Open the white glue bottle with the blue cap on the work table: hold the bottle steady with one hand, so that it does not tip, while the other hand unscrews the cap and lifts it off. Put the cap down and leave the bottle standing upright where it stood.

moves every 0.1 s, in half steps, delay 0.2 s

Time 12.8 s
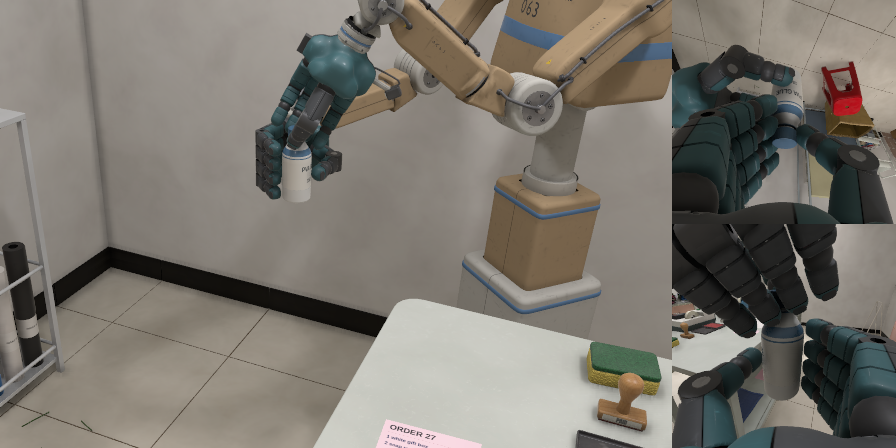C527 R489621540500500400400500500051t500459681i543536684m514536684r486536684l457536684e558598651 L491602538455589509492505401020t500528679i543482683m514482683r486482683l457482683e592585545

Rt500501500i500494500m500499500r500499500l500499500 Lt500478492m500514494r500514494
Rt500501499i500494499
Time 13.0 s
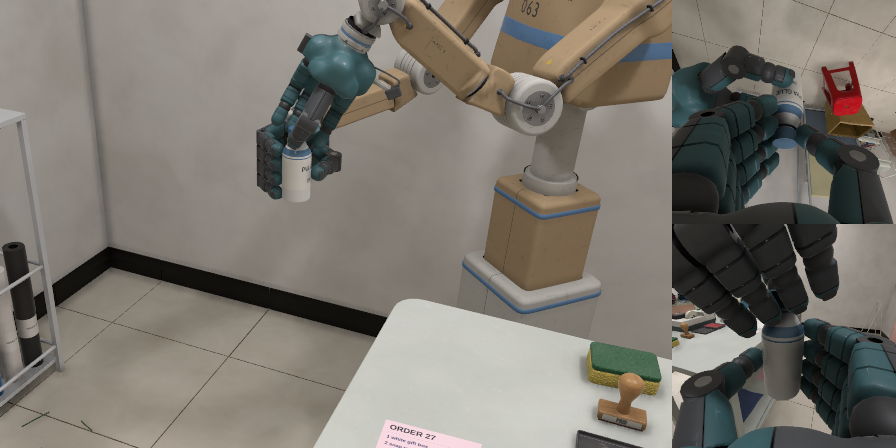C527 R490621540500500400400500500047t500460681i543533684m514533684r486533684l457533684e558598651 L491602538455589509492505401020t500528679i543482683m514482683r486482683l457482683e592585545

Ri500494499
hold
hold
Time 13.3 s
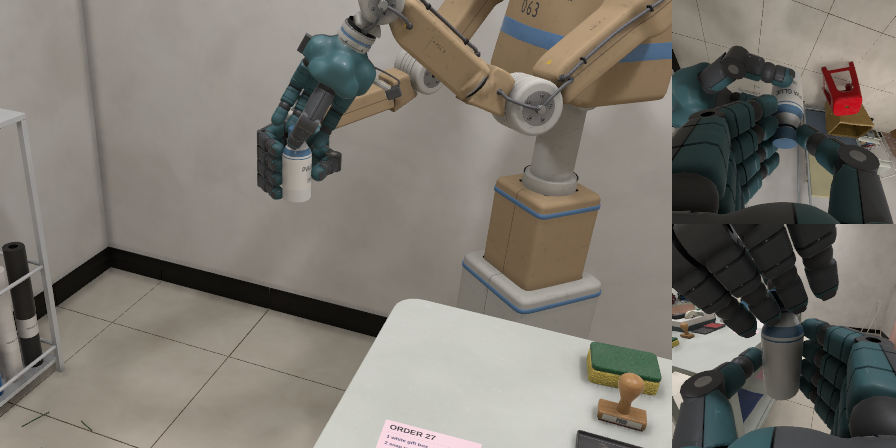C527 R489621540500500400400500500047t500459681i543532684m514532684r486532684l457532684e558598651 L491602538455589509492505401020t500528679i543482683m514482683r486482683l457482683e592585545

Rt500501500 Lt500483495i500508497m500510496r500510496l500508497
L504494501t500494499i500503499m500503499r500504499l500503499
Lt500501500i500499500m500499500r500499500l500499500
Rt500506498i500497499m500497499r500497499l500497499 Lr500498500
Rt500517496i500493498m500493498r500493498l500493498 Lt500501500i500498500m500498500r500498500l500498500
